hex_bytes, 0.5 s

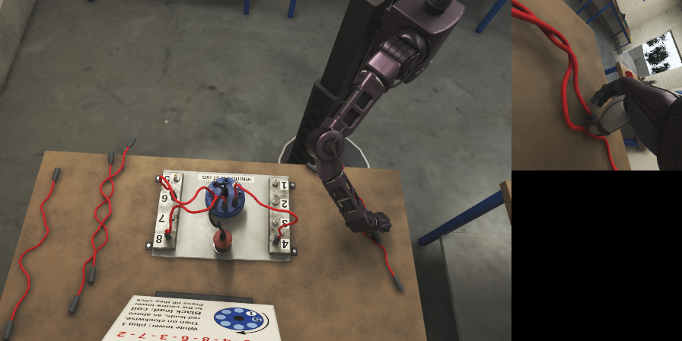R 516 1233 396, 23 95 -22, 82 -6 57, 33, tips 12 16 104, 20 62 106, 5 63 105, -8 34 55, -18 33 50. Base. Camera 2069, 7 90 44, 100 -8 0

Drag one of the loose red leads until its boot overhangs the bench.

7FC7FD805800800800C8E7E786180080677E7FE7F679A802800800800800800800800800800
